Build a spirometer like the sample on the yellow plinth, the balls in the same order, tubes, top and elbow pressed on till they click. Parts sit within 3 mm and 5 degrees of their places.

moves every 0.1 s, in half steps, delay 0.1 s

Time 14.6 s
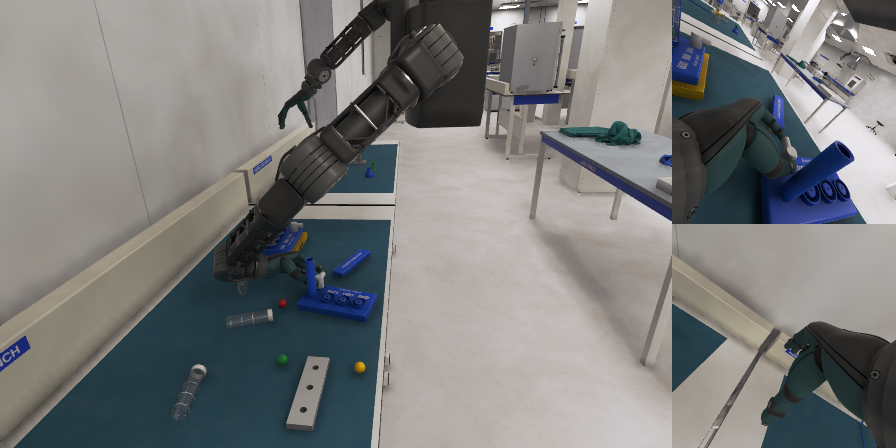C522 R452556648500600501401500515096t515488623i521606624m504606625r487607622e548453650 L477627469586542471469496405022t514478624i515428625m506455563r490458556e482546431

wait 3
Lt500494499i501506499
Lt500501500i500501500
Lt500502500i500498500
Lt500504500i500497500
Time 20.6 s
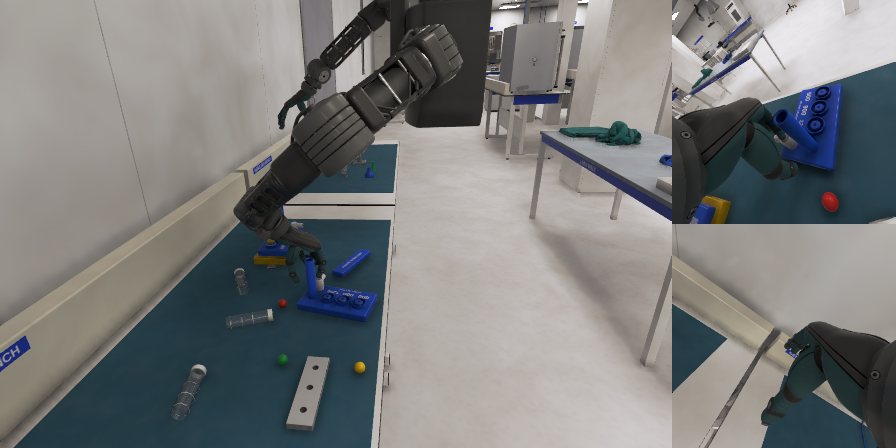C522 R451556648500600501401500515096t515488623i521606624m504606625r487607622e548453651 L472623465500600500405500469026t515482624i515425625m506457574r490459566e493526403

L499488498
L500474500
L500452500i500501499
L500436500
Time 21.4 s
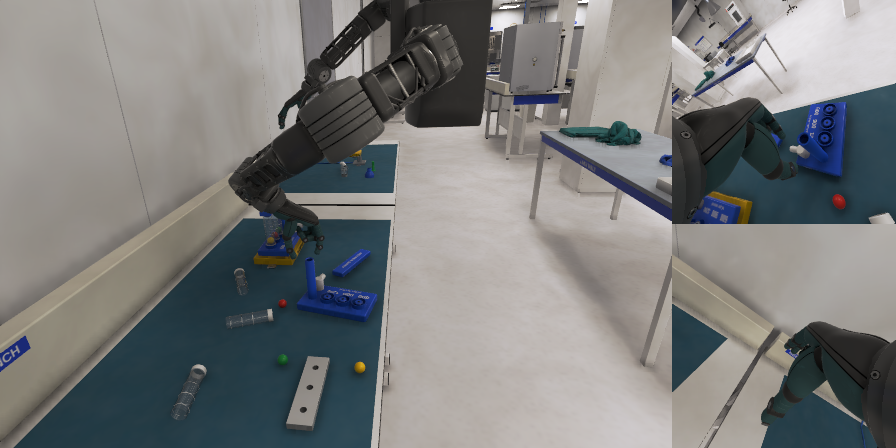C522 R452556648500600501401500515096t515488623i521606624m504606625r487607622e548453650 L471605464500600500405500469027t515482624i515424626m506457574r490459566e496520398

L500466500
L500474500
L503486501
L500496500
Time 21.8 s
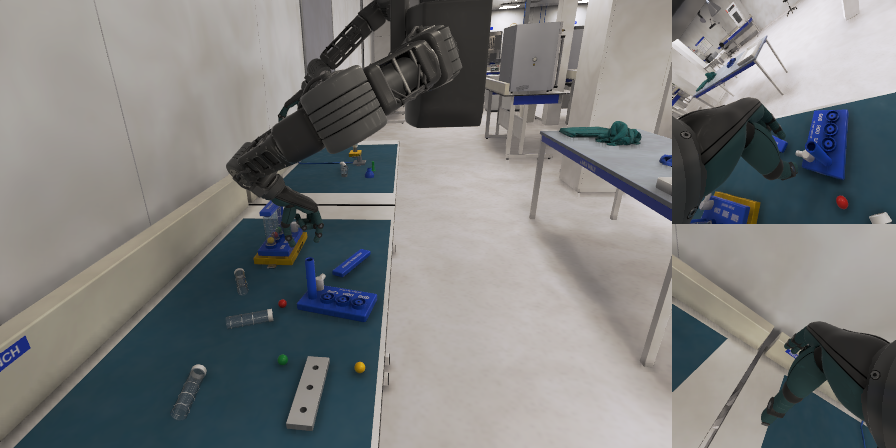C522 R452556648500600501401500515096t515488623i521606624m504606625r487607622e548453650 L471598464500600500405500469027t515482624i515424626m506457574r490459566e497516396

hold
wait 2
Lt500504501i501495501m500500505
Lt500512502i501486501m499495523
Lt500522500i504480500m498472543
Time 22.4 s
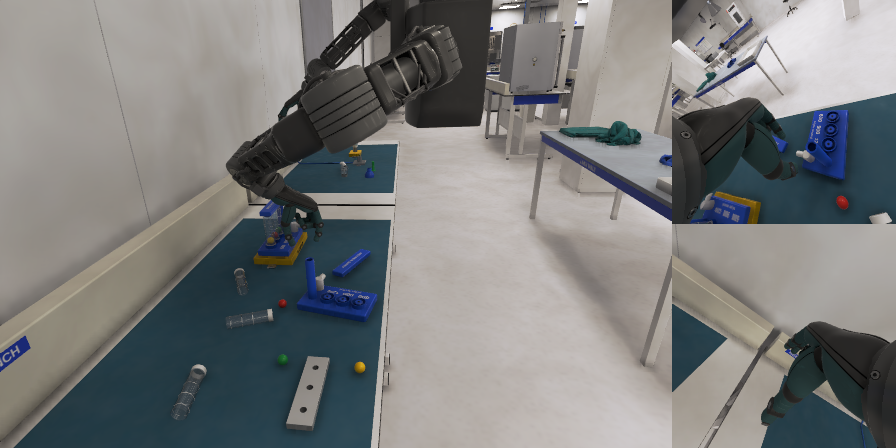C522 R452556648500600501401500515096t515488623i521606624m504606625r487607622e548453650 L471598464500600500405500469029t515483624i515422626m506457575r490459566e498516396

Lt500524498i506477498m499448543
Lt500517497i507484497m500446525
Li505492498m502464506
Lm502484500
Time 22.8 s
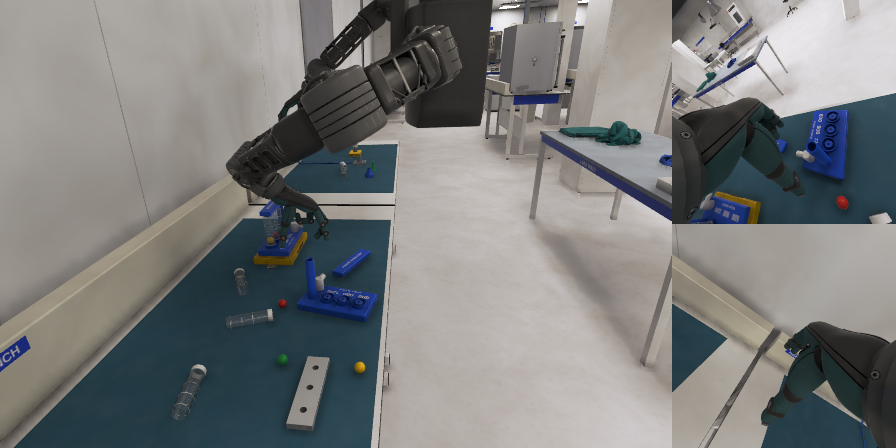C522 R452556648500600501401500515096t515488623i521606624m504606625r487607622e548453650 L471598464500600500405500469091t515509624i521396625m505410626r490459566e498516396

hold
hold
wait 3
L491496497500498500500t500490502i500508502m500506500
L481494489500492500500t500483502i500516502m500512500
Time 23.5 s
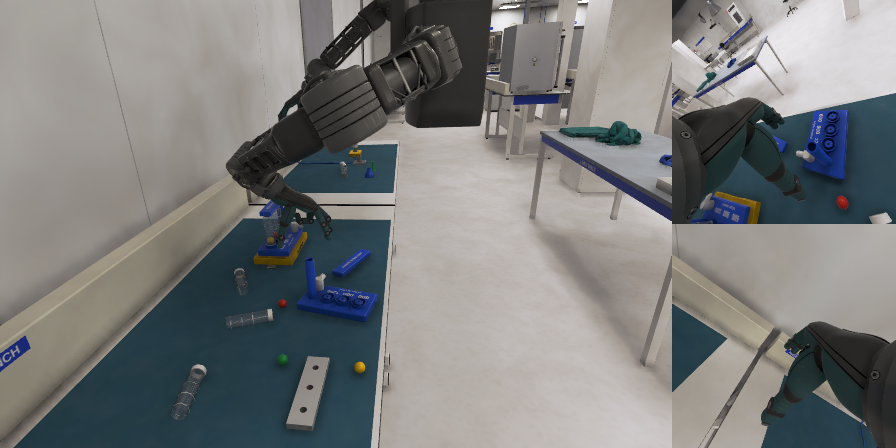C522 R452556648500600501401500515096t515488623i521606624m504606625r487607622e548453650 L471598464500600500405500469096t515512623i523394624m507394626r490459566e498516396

L469498482500476500500i500515501m500511500
L463506477500460500500t500490500i500510500m500511500
L457512476500444500500t500491499i500509499m500512499
L456518474501434502500t500496500i500509500m500512500
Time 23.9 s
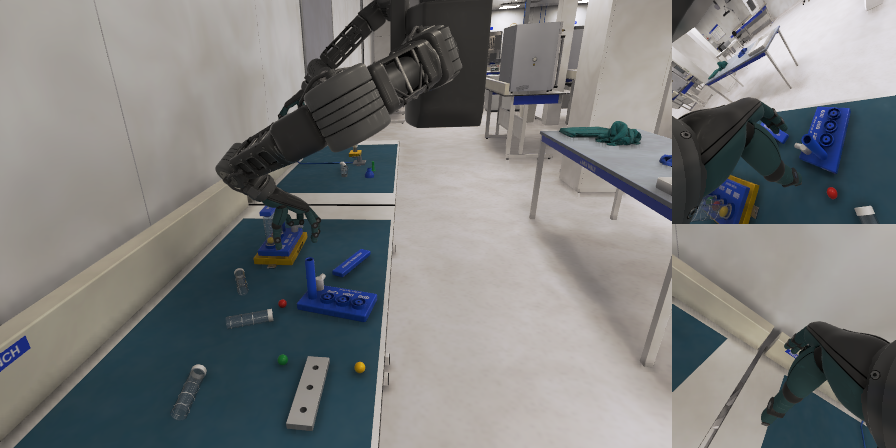C522 R452556648500600501401500515096t515488623i521606624m504606625r487607622e548453650 L466598461501600500411500454071t515495625i523411626m506407626r490459566e499516395

L463530477501430502500t500496500i500504500m500505500
L471542481500430500500t500496500i500503500m500505500
L478550488500430500500t501487499i500506499m500505499r500500499
L484552491500430500500t500498500i500501500m500503500r500501500
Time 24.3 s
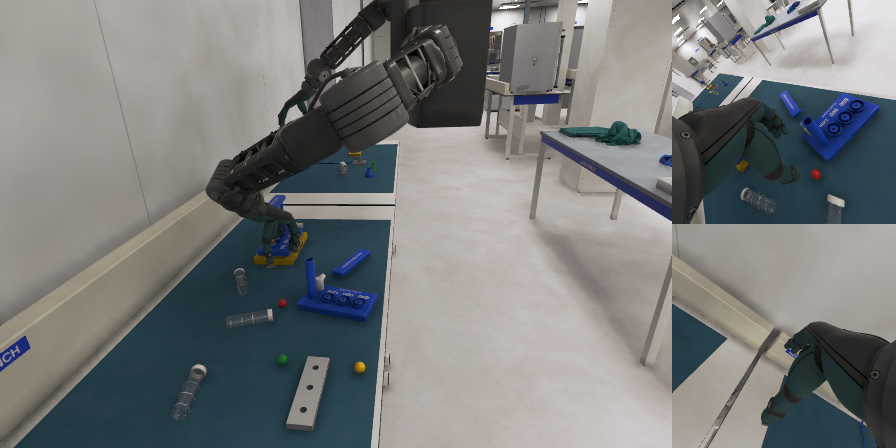C522 R452556648500600501401500515096t515488623i521606624m504606625r487607622e548453650 L458604456500600500444500417055t515489625i523419626m506417625r490459566e505515392

L491552494500432500500t501486498i500507499m500508499r500500499
L495552496501436502500t500504500i500498500m500499500r500500501
L497548499501448502500
L499542498500462500500m500496501e502500499
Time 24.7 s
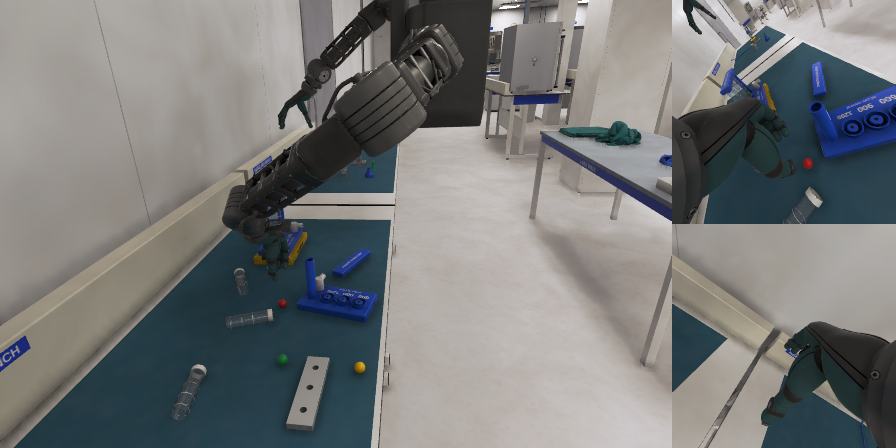C522 R452556648500600501401500515096t515488623i521606624m504606625r487607622e548453650 L455615455501600500490500400039t515478624i523424625m506424624r490460566e510516389

L498536501498480501500
L498528501499492503500
L502518499
L502508499
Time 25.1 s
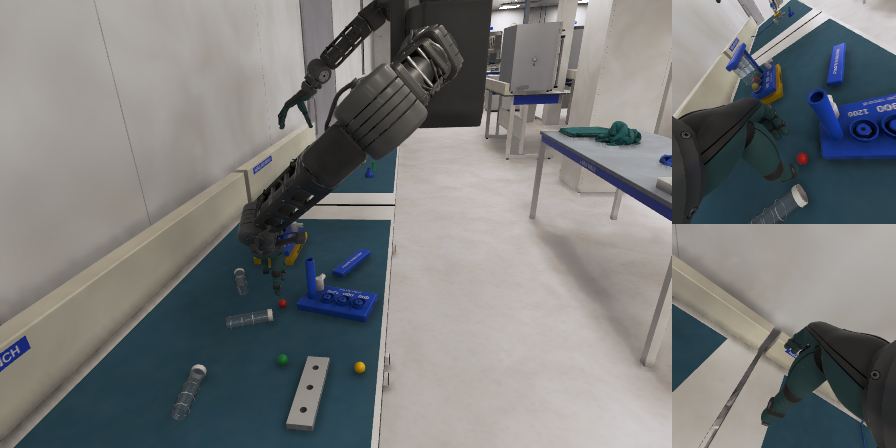C522 R452556648500600501401500515096t515488623i521606624m504606625r487607622e548453650 L455622455500600500509500400050t515486624i523421625m506420625r490460567e510517390

hold
hold
L500510500t500494500i500505500m500505500
L502520499
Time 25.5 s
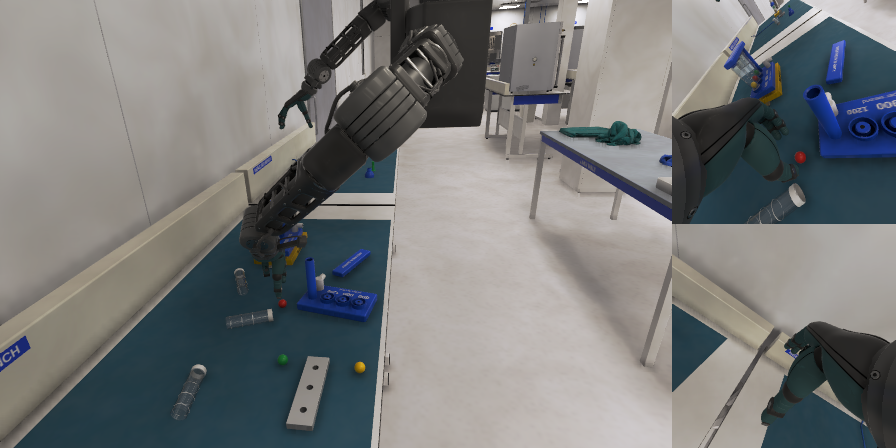C522 R452556648500600501401500515096t515488623i521606624m504606625r487607622e548453650 L455623455500600500509500400050t515486624i523421625m506420625r490460567e510518390

L503532501i500505500m500505500
L503536501501500497500t500496500i500504500m500505500
L500534500t500497500i500504500m500505500
L500526500t500497500i500504500m500505500
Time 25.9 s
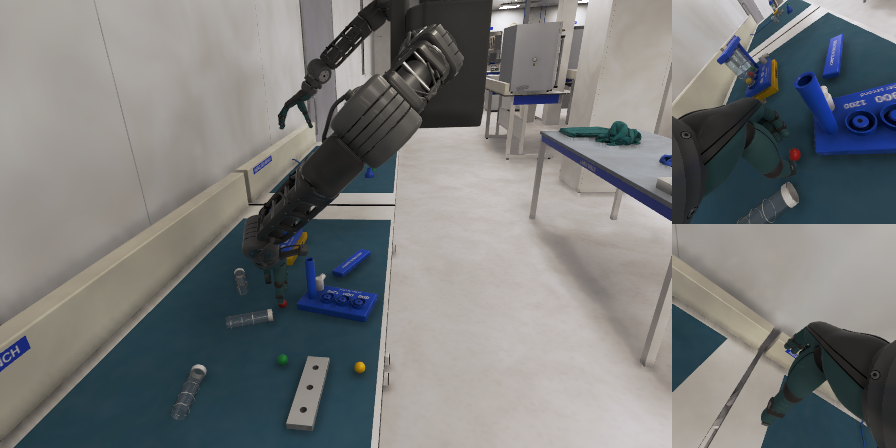C522 R452556648500600501401500515096t515488623i521606624m504606625r487607622e548453650 L456629455500600500509500400038t515480624i523427625m506426625r490460567e508521392

L500520500t500496500i500504500m500505500
L500516500t500496500i500504500m500505500
L500510500t500496500i500504500m500505500
Lt500496500i500504500m500505500
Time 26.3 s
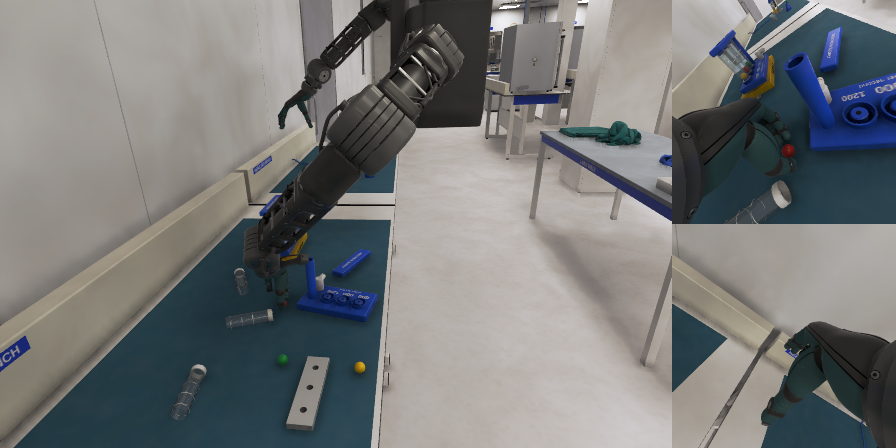C522 R452556648500600501401500515096t515488623i521606624m504606625r487607622e548453650 L456634455501600500509500400028t515475624i523432625m506433625r490460567e506524393

Lt500496500i500504500m500505500
Lt500496500i500504500m500506500
Lt500496500i500504500m500506500
Lt499500500i500504500m500501500
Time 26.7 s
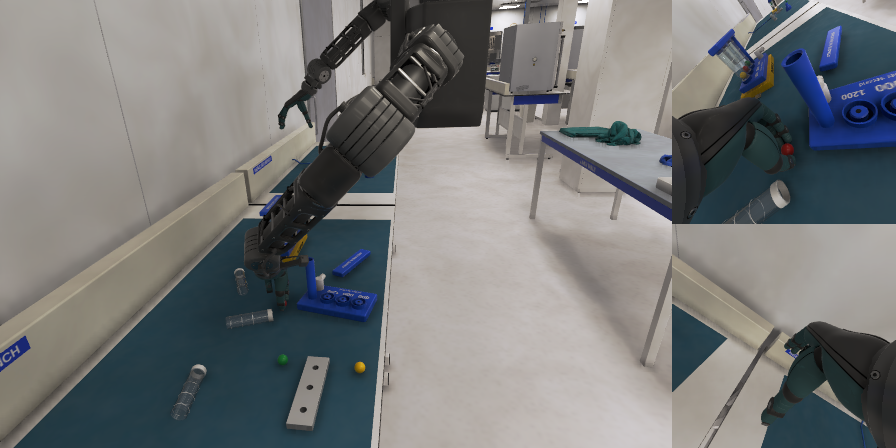C522 R452556648500600501401500515096t515488623i521606624m504606625r487607622e548453650 L456635455501600500509500400018t516471624i523437625m506439626r490460567e506524393

Li500504500m500500499
L500498500i500505500
L500486500t500496499i500501500m500503499r500500499
L500470500500502500500t501489498i500502499m500505499r500500498
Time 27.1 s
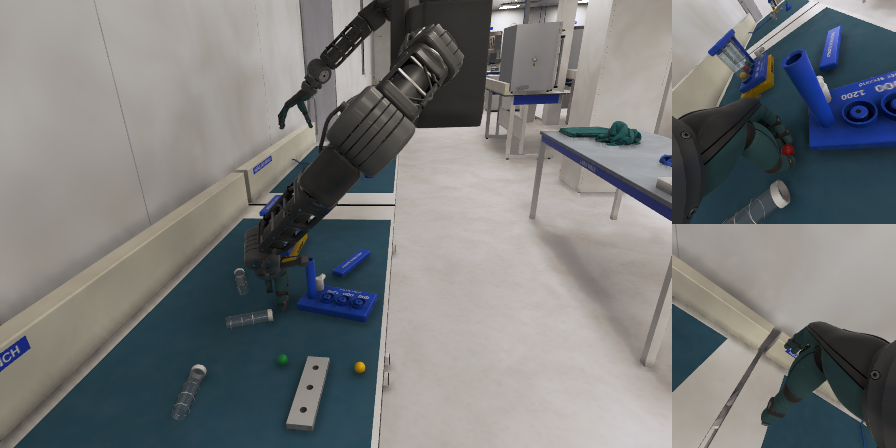C522 R452556648500600501401500515096t515488623i521606624m504606625r487607622e548453650 L456634455501600500509500400017t515472625i524441626m506440625r490460567e506524393

L500442500500506500500t502484496i499504498m499507498r500500497
L502418499500512500500t502488497i499504498m499506498r500500497
L511394498500530500500t501490497i499505498r500500497
L522384497500548500500t501490497m500506497r500500497
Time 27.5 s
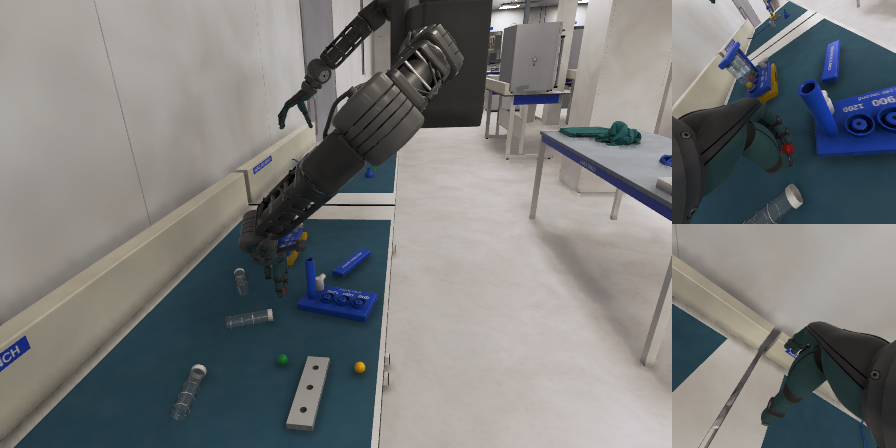C522 R452556648500600501401500515096t515488623i521606624m504606625r487607622e548453650 L456623455501600500504500400014t515469624i524440625m506441626r490460564e510518390

L545386496500556500500t501488497i499506498m500507497r500500497
L571402491500558500500t501487497i499507498r500500497
L599438486500560500500t501486496m500507497r500499497
L615476485499560498500r500499497
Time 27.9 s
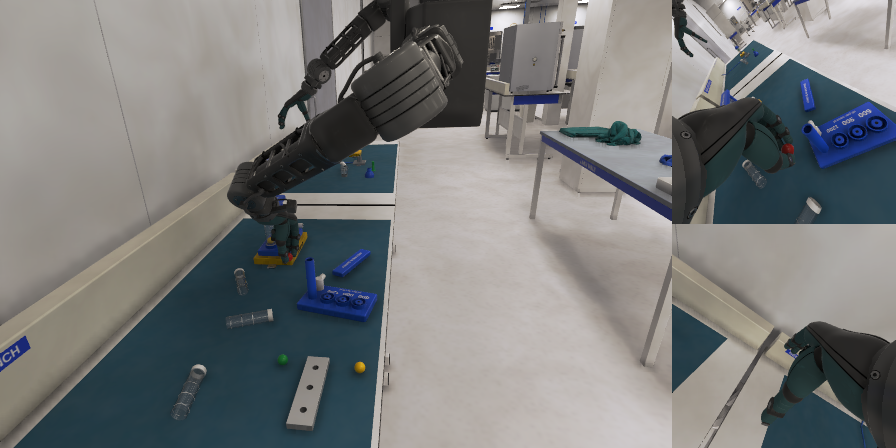C522 R452556648500600501401500515096t515488623i521606624m504606625r487607622e548453650 L465600454500600500468499405013t516469624i524440625m506442626r490460560e517510386

L614524486499560498500
L599560486501558497500r500499498
L569580492501550497500t500488497i498506498
L541582497499538498500t500490497i498505498m500506497r500499499
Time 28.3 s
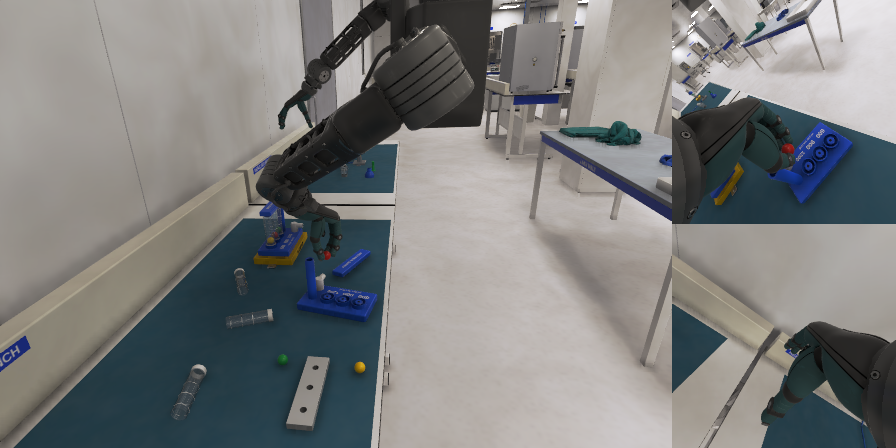C522 R452556648500600501401500515096t515488623i521606624m504606625r487607622e548453650 L487602451500600499431499427013t516469624i524441625m506442626r490458557e523507384

L518570498500524500500t500488497i499506498e462530516
L506556498500512500500t500487496m499507497r500499500
L499540498t501485496
L500532500500502500500t500490497i499504499m500505498
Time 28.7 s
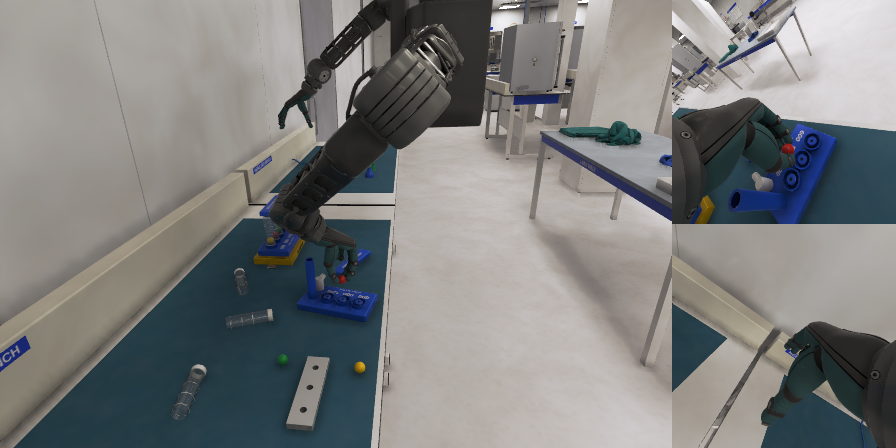C522 R452556648500600501401500514096t515488623i521606624m504606625r487607622e547453650 L493617450500600500418500443013t515470625i524441625m506442625r490457556e516513387

L502516499
L500506500
Li499505498
hold
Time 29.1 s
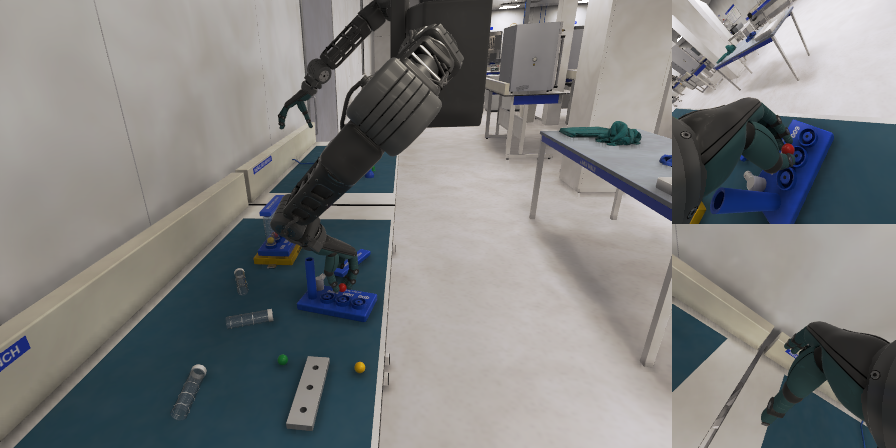C522 R452556648500600501401500515096t515488623i521606624m504606625r487607622e547453650 L493622450500600500418500443014t515470624i524440625m507441625r490457556e514515388

L500500500
L500508500
L500516500
L500520500
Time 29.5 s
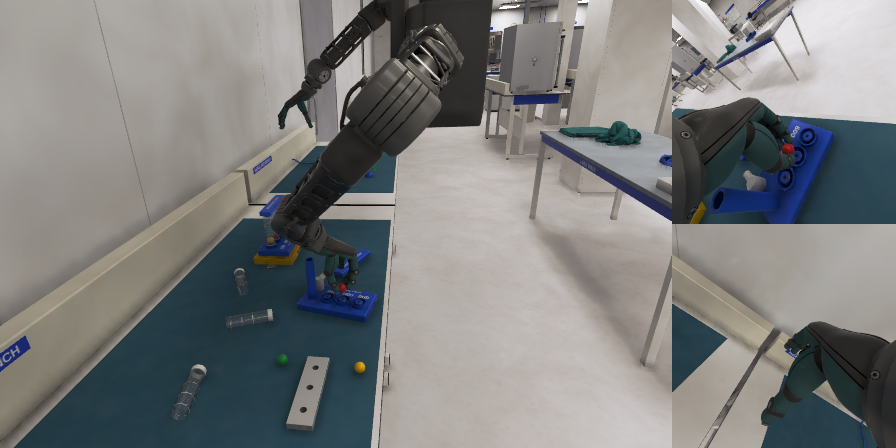C522 R452556648500600501401500515096t515488623i521606624m504606625r487607622e547453650 L493622450500600500418500443014t515470624i524441625m507442625r490457556e514516388

L500518500
L500514500
L500512500
L500508500
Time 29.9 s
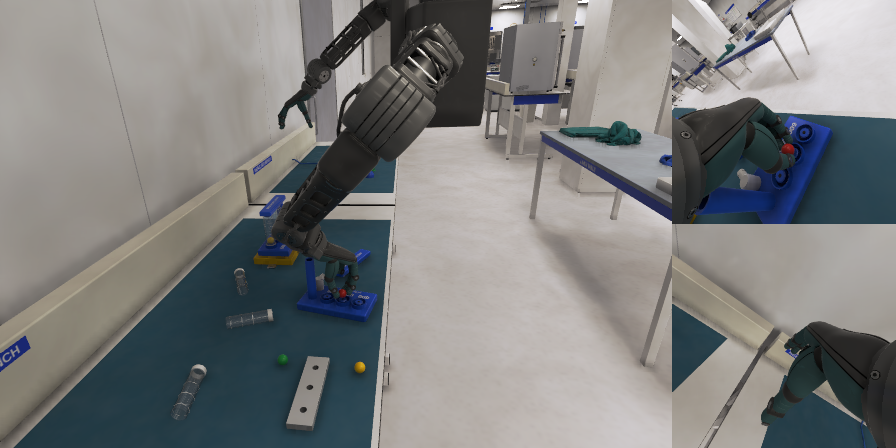C522 R452556648500600501401500515096t515488623i521606624m504606625r487607622e547453650 L493626450500600500418500443014t515470624i524441625m507442625r490457556e512518389

hold
hold
L500500500t500495499i499502500m500503499
L500498500t500499500i500501500m500501500
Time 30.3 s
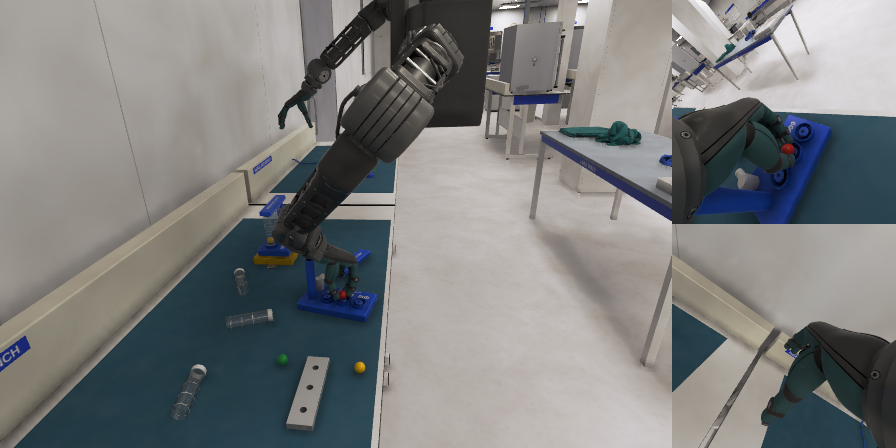C522 R452556648500600501401500515096t515488623i521606624m504606625r487607622e547453650 L493627450500600500418500443014t515470624i524441625m507442625r490457556e512518389

Lt500502500i500498500m500498500
Lt500504500i500496500m500496500
Lt500510500i500488500m500486500r500501502
L500498500t500516500i500482500m500480500r500502506
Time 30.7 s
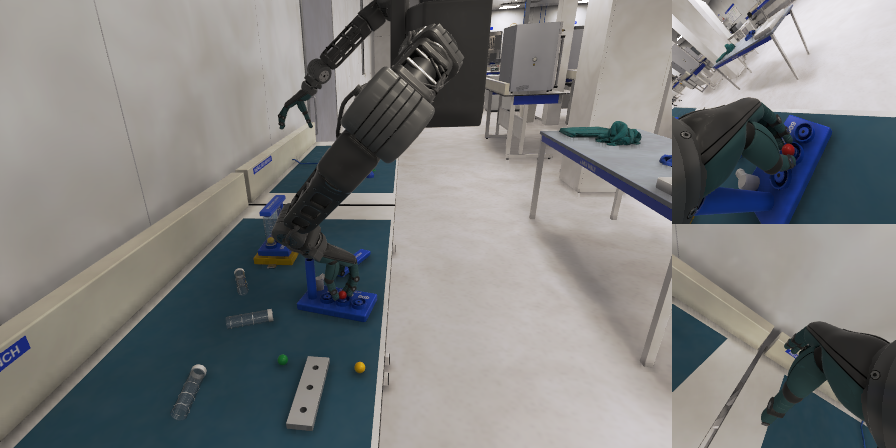C522 R452556648500600501401500515096t515488623i521606624m504606625r487607622e547453650 L493627450500600500418500443019t515473625i524438625m507439626r490457556e512518389

L500490500t500511500r500503507
L501478497r500502506
L502468482m500498500r500501504
L505464458500498500500r500500503
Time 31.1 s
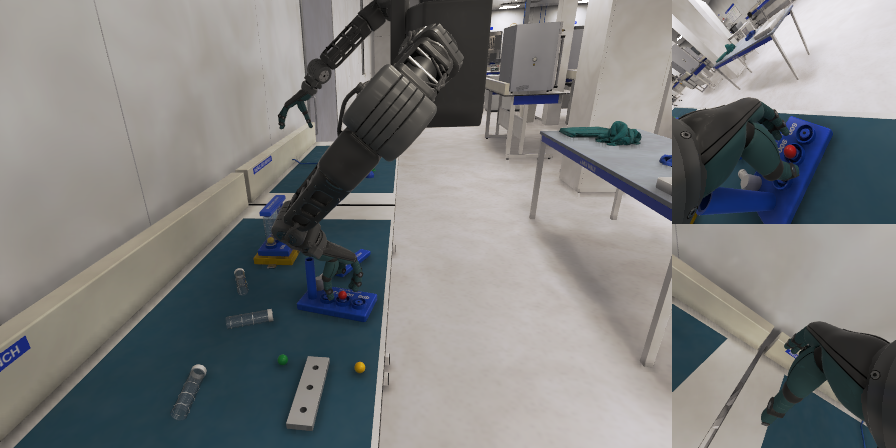C522 R452556648500600501401500515096t515488623i521606624m504606625r487607622e547453650 L493624450500600500418500443050t515486625i524421625m507420626r490460563e513517388

L511474423500492500500
L515488396500484500500
L517498382500480500500
L516500381500480500500
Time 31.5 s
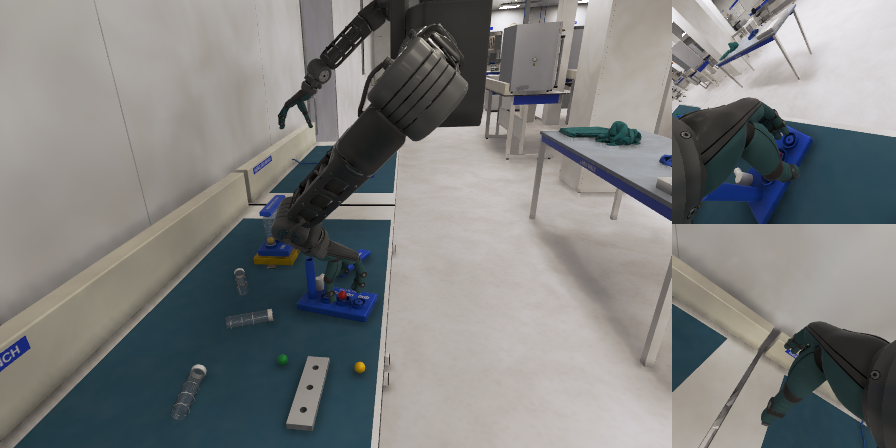C522 R452556648500600501401500514096t515488623i521606624m504606625r487607622e547453650 L495619435500600500421500439051t515486625i524421625m507420626r490460566e523509384

L515502386500480500500
L514504395500480500500
L511504413500484500500
L510504433500488500500
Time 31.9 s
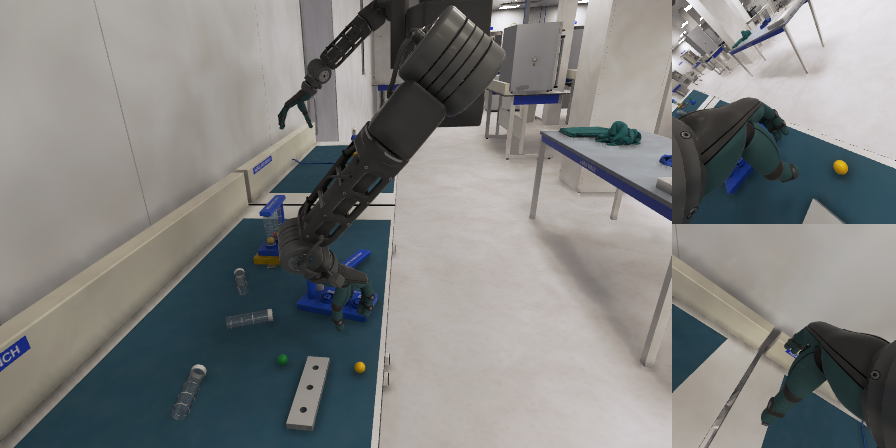C522 R452556648500600500401500515096t515488623i521606624m504606625r487607622e548453650 L498619411500600500431500427051t515486625i524421625m507420626r490460566e532502382

L506504448
L505508458500496500500
L502516474
L502520492
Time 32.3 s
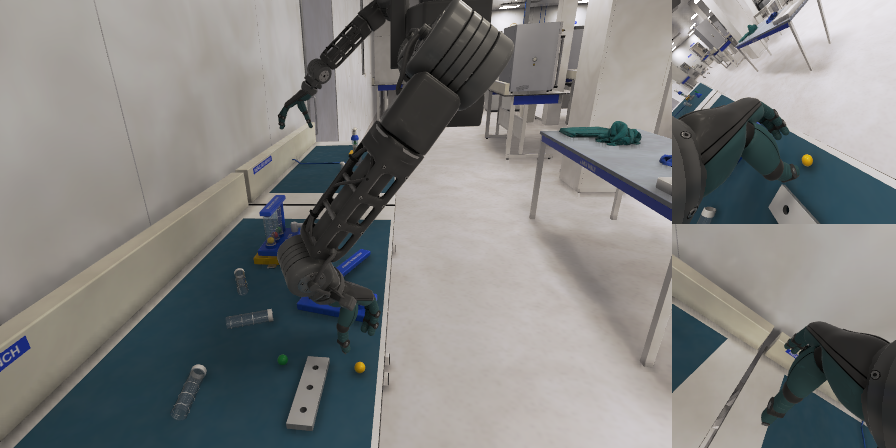C522 R452556648500600501401500515096t515488623i521606624m504606625r487607622e547453650 L500620399500600500436500423051t515486625i524421625m507420626r490460566e533501382

L500516500
L500506500
hold
hold
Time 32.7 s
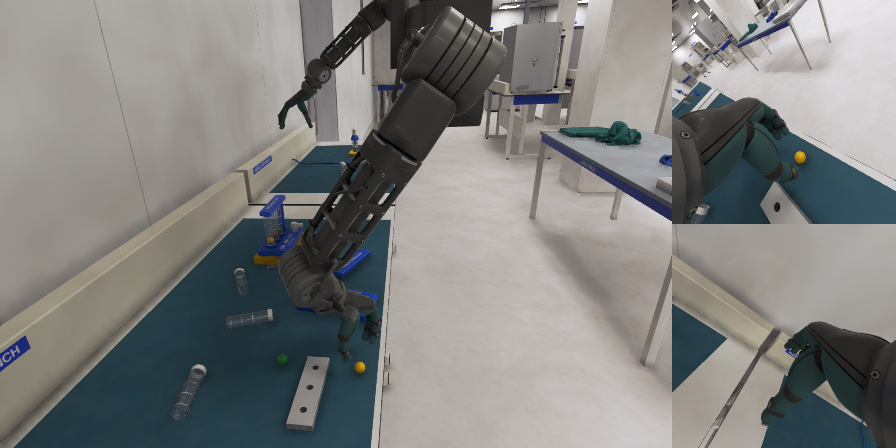C522 R452556648500600501401500515096t515488623i521606624m504606625r487607622e547453650 L500623398500600500436500423051t515486625i524421625m507420626r490460566e531502382

L500510500t500495500i500505500m500506500
L502522499
L502532499497500499500t500495500i500505500m500506500
L501536497t500495500i500505500m500506500
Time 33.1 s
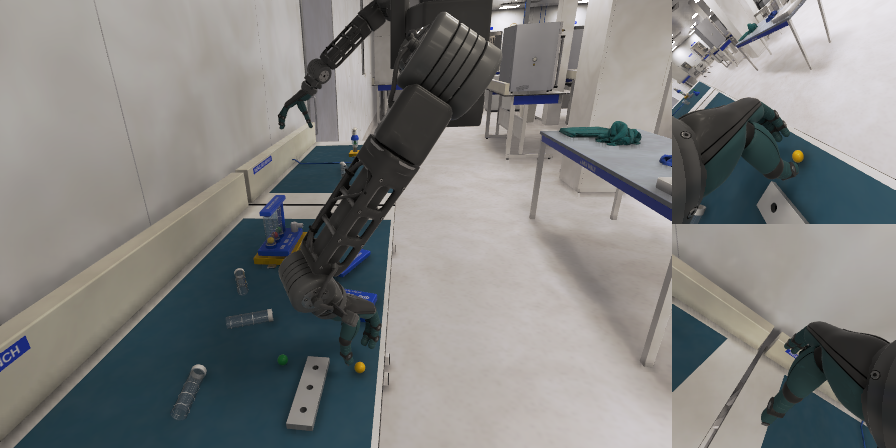C522 R452556648500600501401500515096t515488623i521606624m504606625r487607622e547453650 L501626398500600500436500423042t515482625i524425625m507425626r490460566e530504382

L500532500t500495500i500505500m500506500
L500526500t500495500i500505500m500506500
L499520498t500495500i500505500m500506500
L500516500t500495500i500505500m500506500
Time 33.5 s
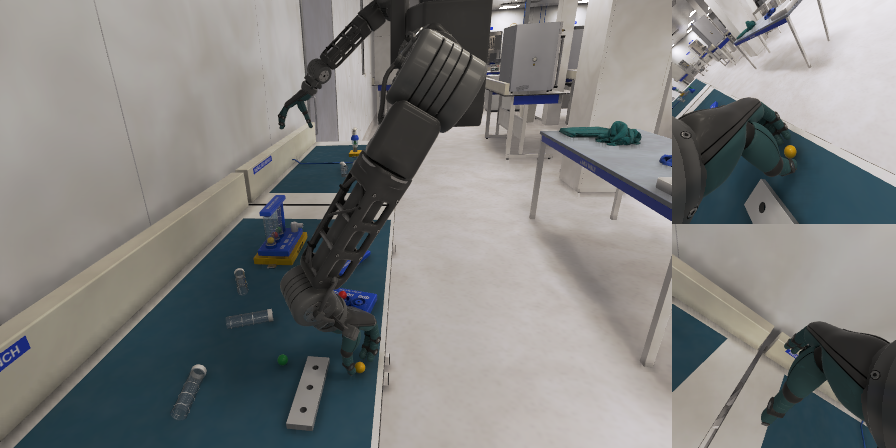C522 R452556648500600501401500515096t515488623i521606624m504606625r487607622e547453650 L500633398500600499436500423030t515477625i524431625m507432626r490460566e527508383

L500510500t500495499i500505500m500506499
Lt500494499i500505500m500506499
Lt500495500i500505500m500506500
Li500505500
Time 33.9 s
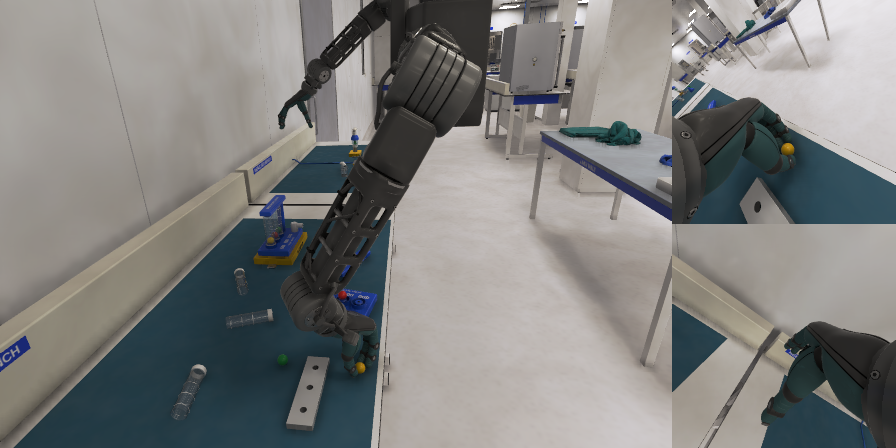C522 R452556648500600501401500515096t515488623i521606624m504606625r487607622e547453650 L500634398500600499436500423017t515471624i524437625m507440625r490460566e525509384

Lt500502500i500505500m500499500
Lt500497499i499501500m499502499
Lt500491498i499502499m499505498r500500499
L500498500t501486496i499504498m499507497r500500497
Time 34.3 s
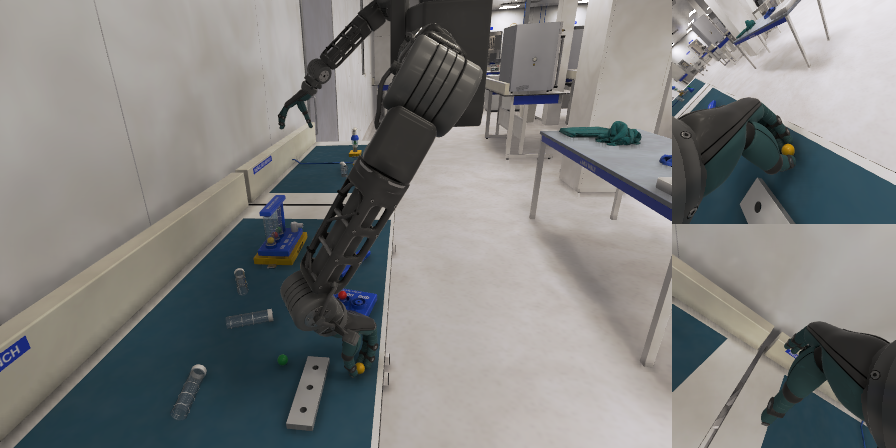C522 R452556648500600501401500515096t515488623i521606624m504606625r487607622e547453650 L500634398500600499436500423016t515471625i524440626m506441626r490460566e525509384

L501488502t501488497m500506498
L501478504i499505498r500500497
L500472522500502500500i499506498r500500497
L502470547502504499500
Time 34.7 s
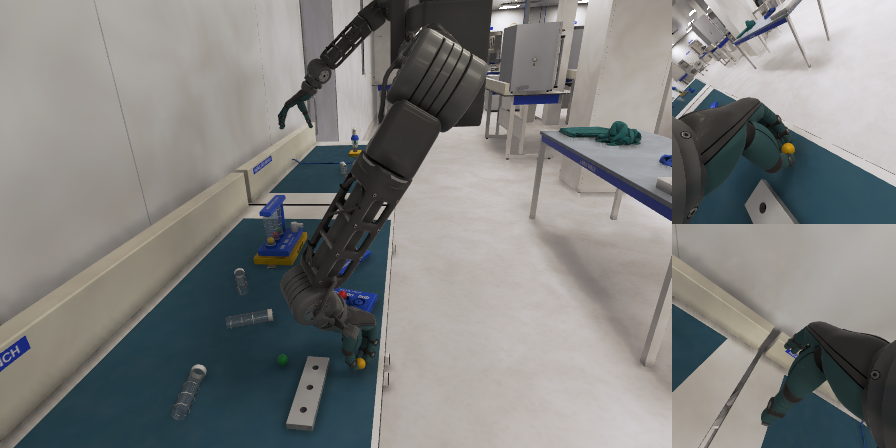C522 R452556648500600501401500515096t515488623i521606624m504606625r487607622e547453650 L501631398500600499436499423013t516469624i524440625m506442626r490460562e527507383

L505470579502510499500r500500497
L505470600500516500500
L504472610500520500500r500499497
L503472611500520500500
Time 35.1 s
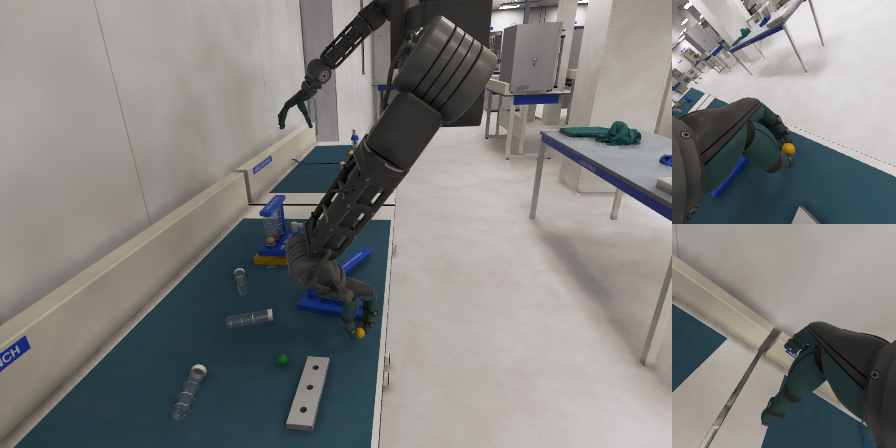C522 R452556648500600501401500515096t515488623i521606624m504606625r487607622e547453650 L501625416500600499429500429013t516469624i524440625m506442626r490460559e529504383

L504476603502518499500
L505480593502516499500t500489497r500499499
L504484574500514500500
L503488558500510500500
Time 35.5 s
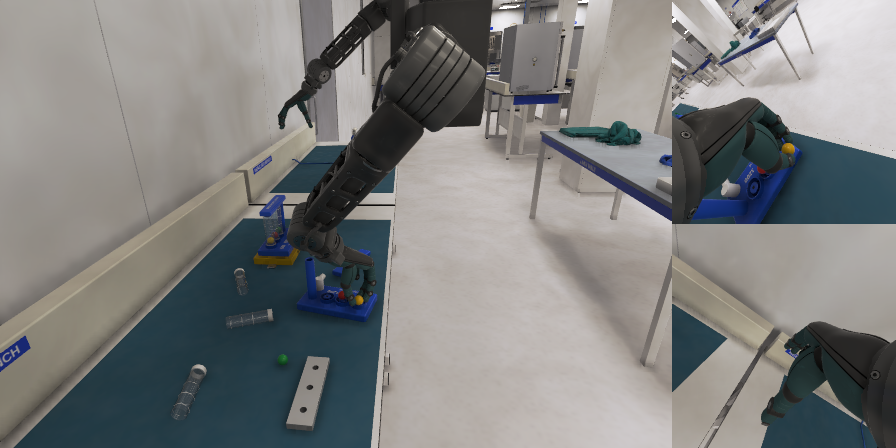C522 R452556648500600501401500515096t515488623i521606624m504606625r487607622e547453650 L502620436500600499421500439013t516469624i524440625m506442626r490458557e526507383

L501494545502506499500m500506497r500499499
L501498538502504499500
L500508524t500488497
L502516511
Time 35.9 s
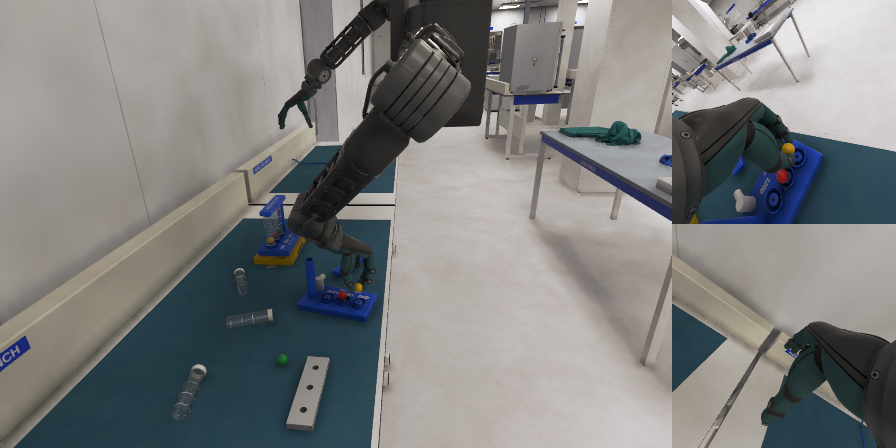C522 R452556648500600501401500515096t515488623i521606624m504606625r487607622e547453650 L502619446500600500418500443013t515469624i524440625m507442625r490457556e522511385

L501514502
hold
Lt500487496i498506498m499507497
hold
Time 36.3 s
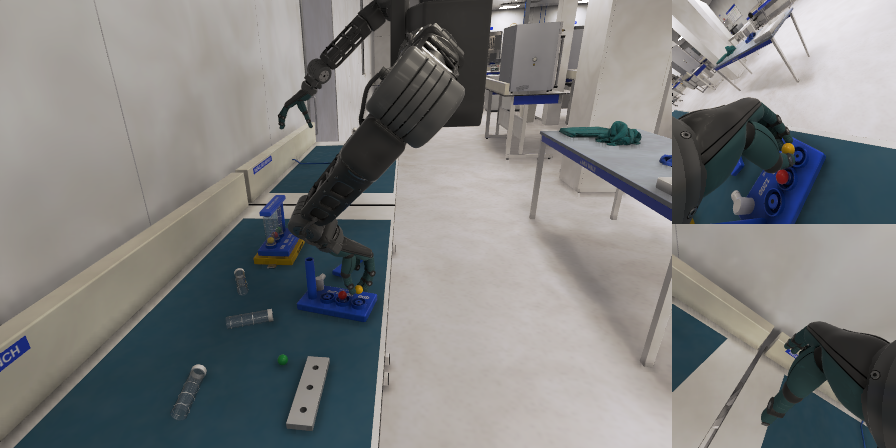C522 R452556648500600501401500515096t515488623i521606624m504606625r487607622e547453650 L502621446500600500418500443013t515469624i524440625m507442625r490457556e520512385

L500502500i499507498
L500508500t501486496i499507498
L499514498
L499516498
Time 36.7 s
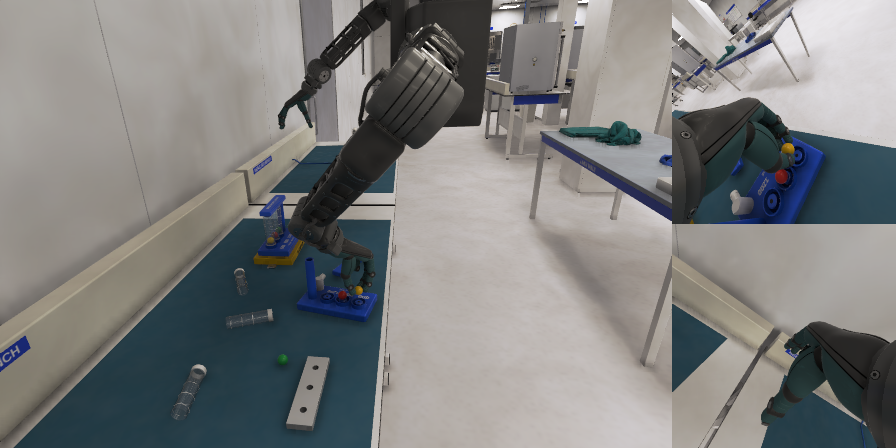C522 R452556648500600501401500515096t515488623i521606624m504606625r487607622e547453650 L502622446500600500418500443013t515469624i524440625m506442625r490457556e520513385

L500516500
L500514500
L500512500
L500512500
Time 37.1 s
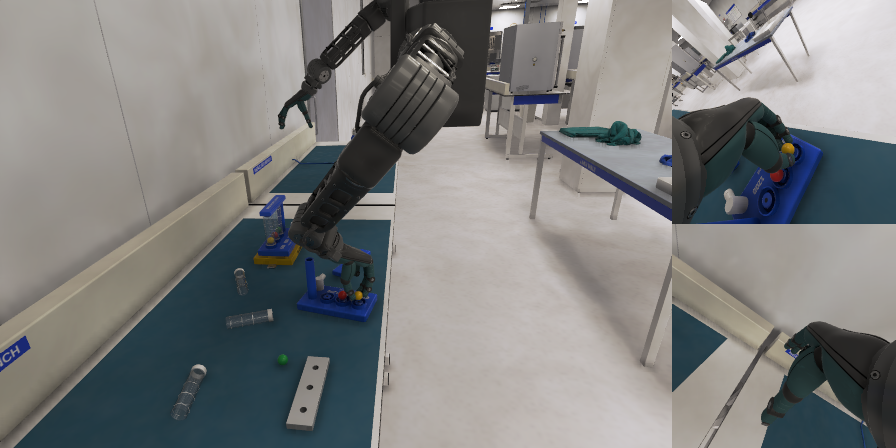C522 R452556648500600501401500515096t515488623i521606624m504606625r487607622e547453650 L502625446500600500418500443013t515469624i524440625m506442625r490457556e519515386

L500510500
hold
hold
Lt500489497i499506498m500506497
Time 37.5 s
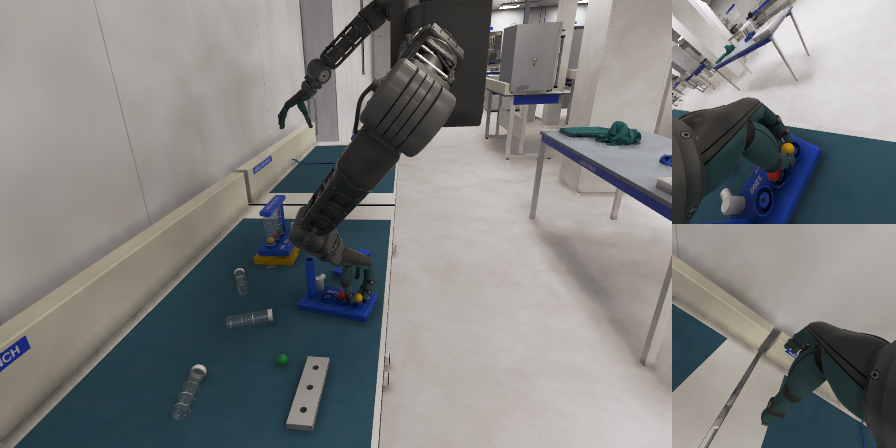C522 R452556648500600501401500515096t515488623i521606624m504606625r487607622e547453650 L502627446501600500418500443013t515469624i524440625m506442625r490457556e518516386

L500500500t500496499i500502499m500502499
Lt500501500i500499500m500499500
Lt500503500i500497500m500497500
Lt500505500i500495500m500495500
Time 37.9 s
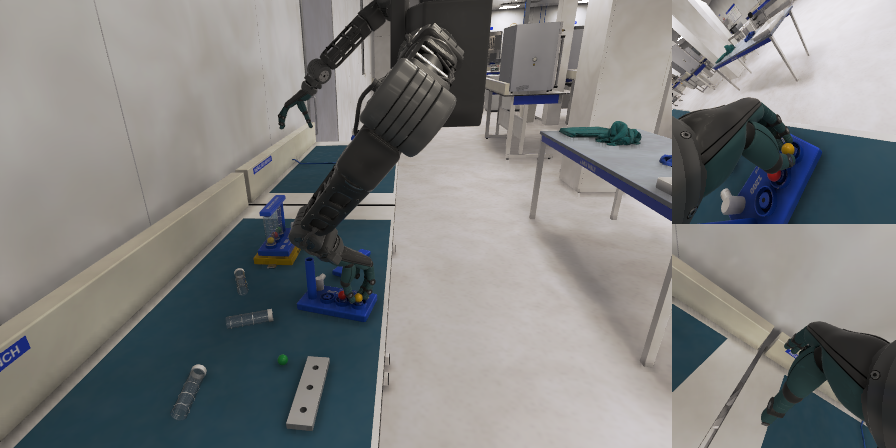C522 R452556648500600501401500515096t515488623i521606624m504606625r487607622e547453650 L502627446500600500418500443016t515471624i524439625m506441625r490457556e518516386

L500498500t500517500i500483500m500480500r500502504
L500488500t500515500i500483500m500480500r500503506
L498474497t500510500m500487500r500502508
L484464484
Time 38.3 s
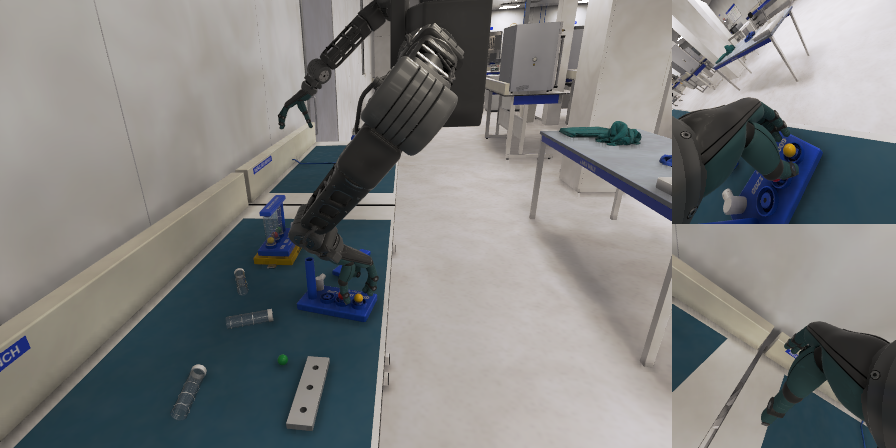C522 R452556648500600501401500515096t515488623i521606624m504606625r487607622e547453650 L502625446500600500418500443048t515485625i524422625m506422626r490460561e519515386

L467462465500498500500r500500504
L440472439498492501500
L422486420500484500500t500499500
L412494412500482500500
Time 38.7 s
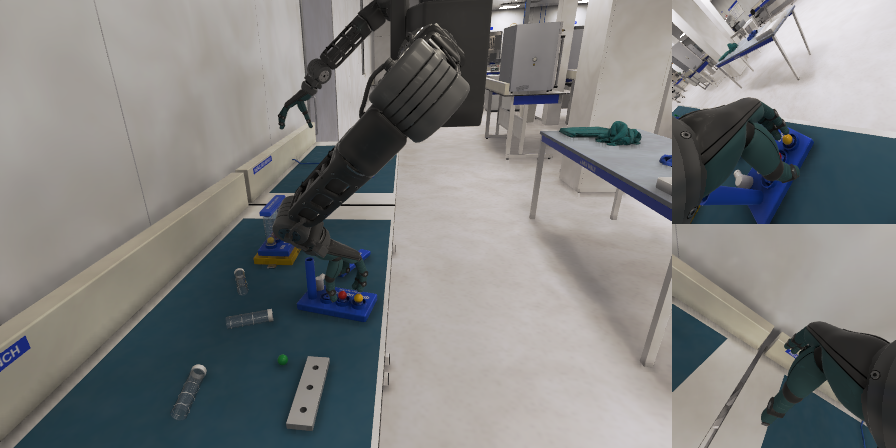C522 R452556648500600501401500515096t515488623i521606624m504606625r487607622e547453650 L493619437500600499420500440052t515487625i524420625m506420626r490460566e522510385

L411498410500480500500
L412500412500480500500
L417502416500482500500
L432504430498486501500
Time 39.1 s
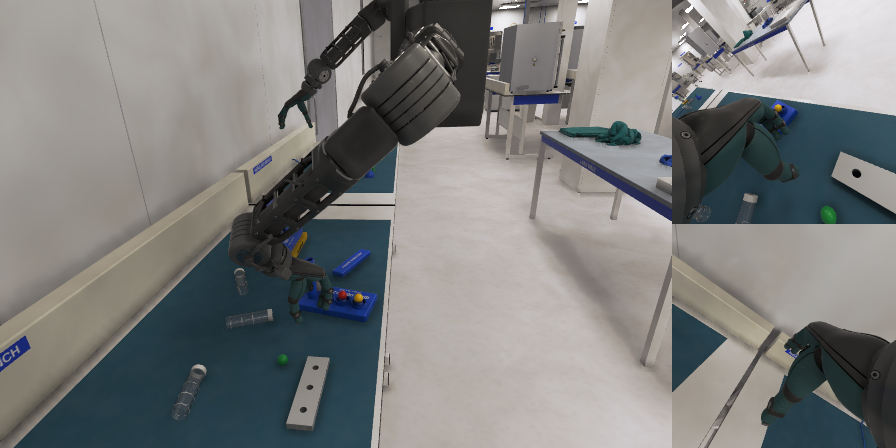C522 R452556648500600501401500515096t515488623i521606624m504606625r487607622e547453650 L475618418501600500430501429051t515486625i524420625m506420626r490460566e519512385

L446506445498488501500
L459508457
L469510468499496503500
L482518481
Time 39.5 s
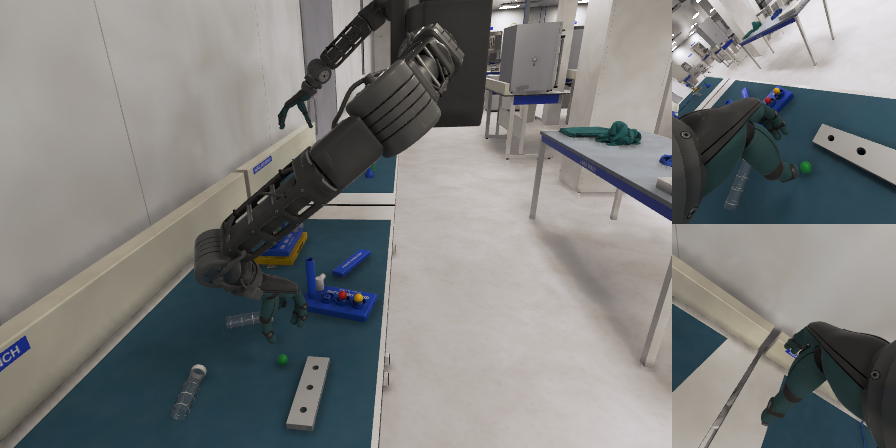C522 R452556648500600501401500515096t515488623i521606624m504606625r487607622e547453650 L464620407501600500435500424051t515486625i524420625m506420626r490460566e514516388

L494524492
L500518500
hold
hold
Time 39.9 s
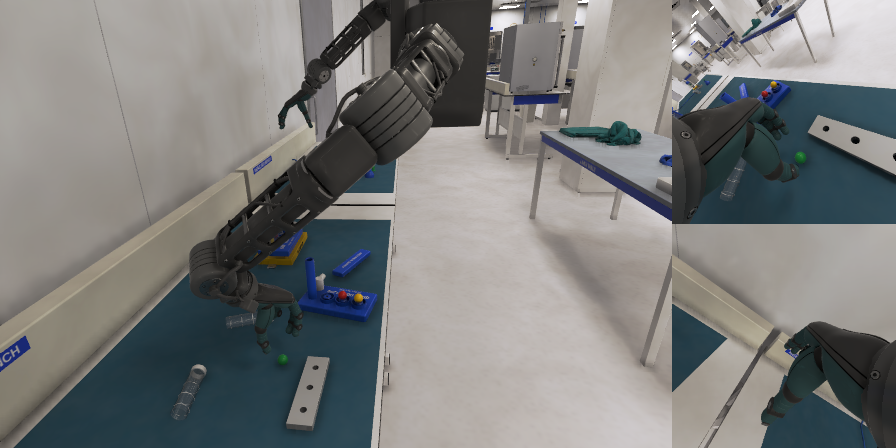C522 R452556648500600501401500515096t515488623i521606624m504606625r487607622e547453650 L462623405500600500436500423051t515486625i524420625m506420626r490460566e512519390

hold
L500510500499500498500t500495500i500505500m500505500
L499522498e484508508
L500534500t500495500i500505500m500506500
